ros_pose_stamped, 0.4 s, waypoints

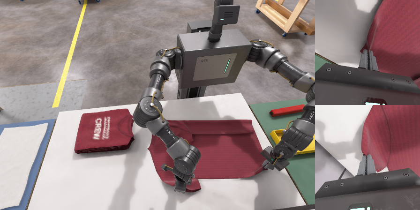R 635 -278 77, 6 -1 -100, -93 36 -6, 2. L 596 218 32, 7 -1 -100, -93 -38 -6, 4. Base. Camera 803 -386 956, -61 6 -79, 13 99 -3
right_pose: {position: {x: 0.6348, y: -0.2775, z: 0.0772}, orientation: {x: -0.567, y: 0.823, z: -0.020, w: 0.020}}
right_gripper: {position: 0.0023}
left_pose: {position: {x: 0.5964, y: 0.2177, z: 0.0322}, orientation: {x: -0.829, y: 0.559, z: -0.031, w: 0.015}}
left_gripper: {position: 0.0036}
base: {forward: 0.0000, left: 0.0000, turn_left: 0.000}

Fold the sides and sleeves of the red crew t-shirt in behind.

right_pose: {position: {x: 0.5956, y: -0.2715, z: 0.1206}, orientation: {x: -0.566, y: 0.822, z: -0.036, w: 0.039}}
right_gripper: {position: 0.0000}
left_pose: {position: {x: 0.5862, y: 0.2192, z: 0.0454}, orientation: {x: -0.828, y: 0.558, z: -0.056, w: 0.028}}
left_gripper: {position: 0.0000}
